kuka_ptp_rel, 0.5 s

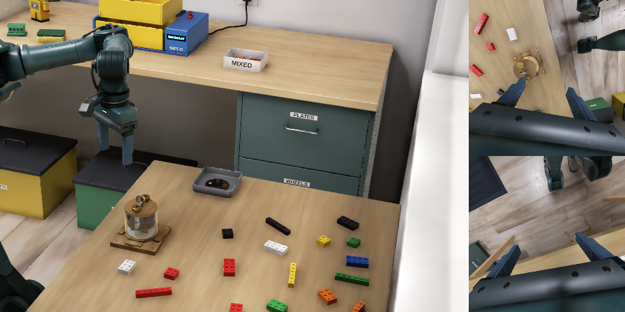R joints 97 64 -83 129 -79 98 -115, 341 -239 165, 0 0 -100, 0 100 0, 110. L joints 103 40 -87 98 -79 100 -52, 461 168 208, 0 1 -100, -93 37 0, 80. Torso joints 281. Base. Camera 1274 -1007 946, -36 81 -46, 90 43 5

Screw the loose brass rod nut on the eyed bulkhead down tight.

END
